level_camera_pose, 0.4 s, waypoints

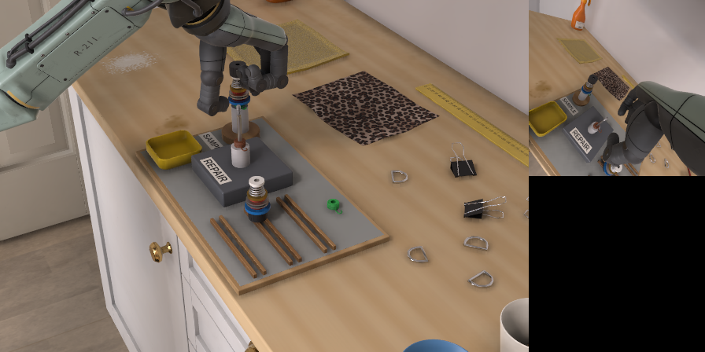R -42 537 965, 0 100 -1, 72 0 70, 26, tips 22 23 130, 23 84 130, 8 52 90, -14 49 80. Camera 1582, -1 56 83, 100 2 0
R490634491500600499572500570026t500500500i500500500m500500500r500500500

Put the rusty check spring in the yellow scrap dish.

R488635496500600500568500574018t501505499i501494499m500500499r500500499
